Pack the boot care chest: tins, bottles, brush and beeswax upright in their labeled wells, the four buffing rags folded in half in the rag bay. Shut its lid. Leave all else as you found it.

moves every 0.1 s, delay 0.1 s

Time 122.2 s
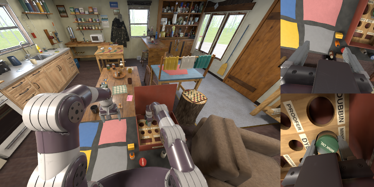C539 R518718392500600500488500599056e525612342 L446639347499600500599500512094e445545288

hold
hold
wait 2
R500495499
R500489499
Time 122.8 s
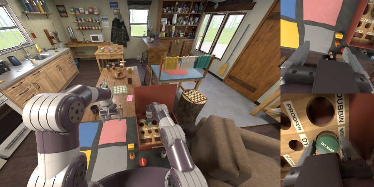C539 R518717392500600500488500599068e525612342 L446639347499600500599501512094e445545288

R500481499
R500474498
R500464499
R500457498
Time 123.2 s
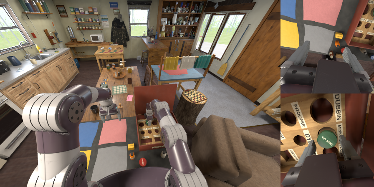C539 R518707392500600500488500599068e525602340 L446639347499600500599501512094e445545288

R499454492
R497457483
R495468472
R493480461
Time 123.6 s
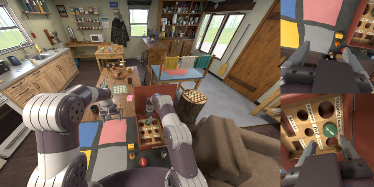C539 R517690386500600501488499599068e525585335 L446639347499600500599501512094e445545288

R491491455
R491496453
R491499452
R491500450
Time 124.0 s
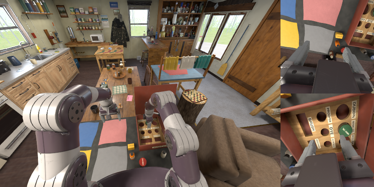C539 R513687367500600501488499599068e522574326 L446639348500600500599500512094e445545288

R491500451
R491499452
R491499452
R491500452
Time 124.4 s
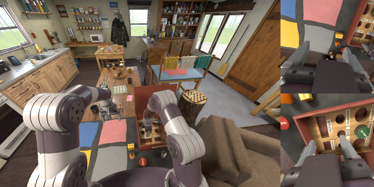C539 R509687348500600501488499599068e518567318 L446639348499600500599500512094e445545288

R492500452
R492500451
R491500452
R491500453
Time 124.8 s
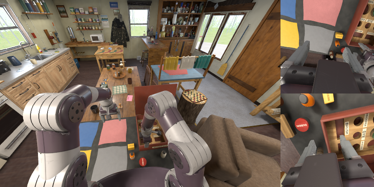C539 R504687328500600501488499599068e513563310 L446639348499600500599501512094e445545288

R492502453
R492506455
R494519464e488517482 Le500499500
R496531474
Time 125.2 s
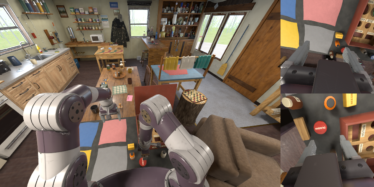C539 R501692311500600500488500599068e507565303 L446639348500600500599500512094e445545289

R498533485
R500528492
R500519496
R500511498
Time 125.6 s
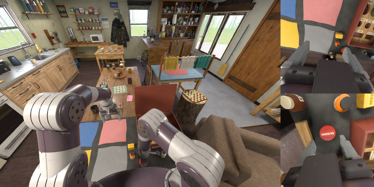C539 R500704307500600500488500599068e507578299 L445639348500600500599500512094e445545289

R500504499
hold
R500499499
hold
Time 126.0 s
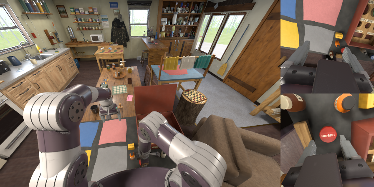C539 R500705306499600500488500599068e507579298 L446639348500600500599500512094e445545289

R500500499500500500506
R500501499
R500503499
R500506500
R501509500
